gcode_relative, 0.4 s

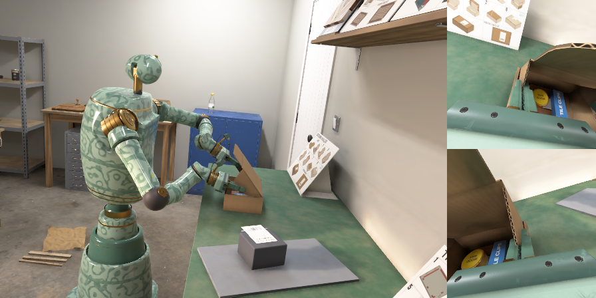R 572 -113 102, 97 -3 -25, -4 -100 -2, 3. L 554 111 138, 87 0 -49, 2 -100 4, 3. Base. Camera 492 -1550 632, -1 97 -24, 99 4 10

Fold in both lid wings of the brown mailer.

T1 G91 G1 X0.0 Y0.0 Z0.0 A0.3 B-0.2 C-0.1 S0.0
T2 G91 G1 X0.3 Y0.1 Z0.3 A0.0 B-0.1 C0.3 S34.4
